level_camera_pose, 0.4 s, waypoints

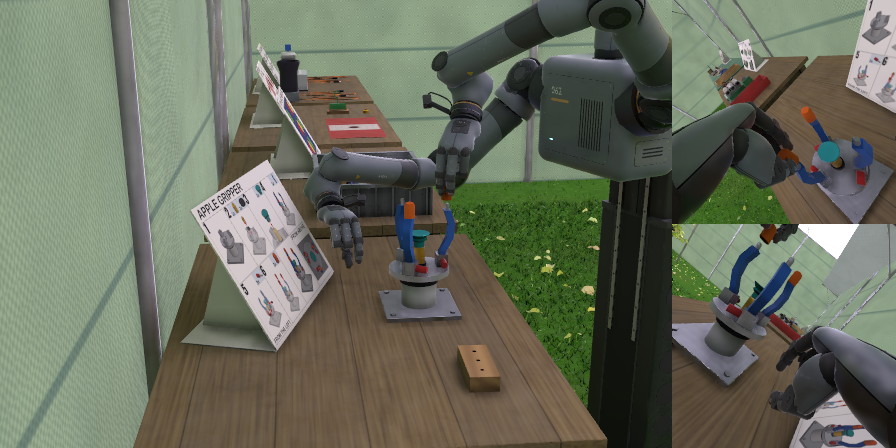R 20 579 1632, 12 86 -49, 22 -50 -84, 16, tips 16 24 123, 26 69 125, 6 44 75, -13 40 66. L 211 405 1560, -7 100 -2, 29 4 96, 11, tips 18 -33 123, 25 -62 125, 6 -60 124, -14 -43 56. Base. Camera 1510, -1 29 96, 100 2 0
R505645658512586451522450416016t500500500i500500500m500500500r500500500 L553601640493600498529504596011t500500500i500500500m500500500r500500500 B500500500

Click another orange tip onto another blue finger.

L553603640493600497529505595001t505472488i499516494m500513494
